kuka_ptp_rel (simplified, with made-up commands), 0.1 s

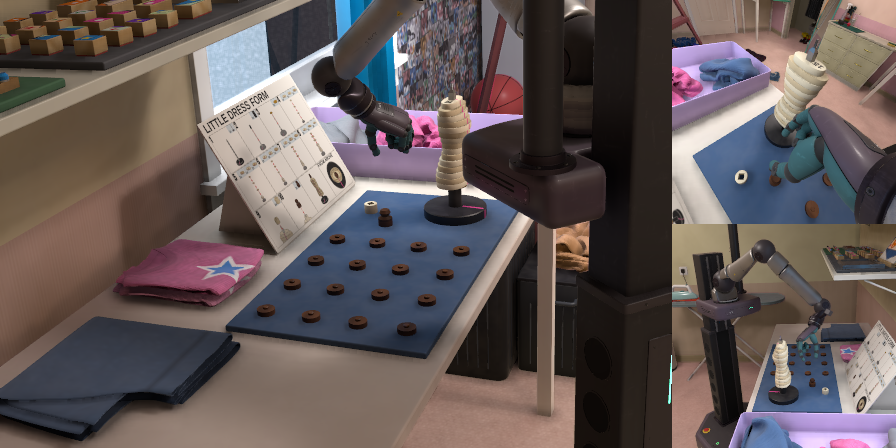R joints -8 64 24 77 113 -75 -2, 614 74 170, 38 -13 -91, -32 -95 0, 28, tips 15 17 124, 15 77 126, 6 44 74, -10 41 65, -22 39 59. Torso joints 793. Base. Camera -1131 863 783, 87 -33 -37, -38 -92 -7

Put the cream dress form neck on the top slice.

PTP_REL {A1 -0.44, A2 2.86, A3 -0.67, A4 -2.46, A5 -2.14, A6 1.85, A7 -1.81}
GRIP(27.6)
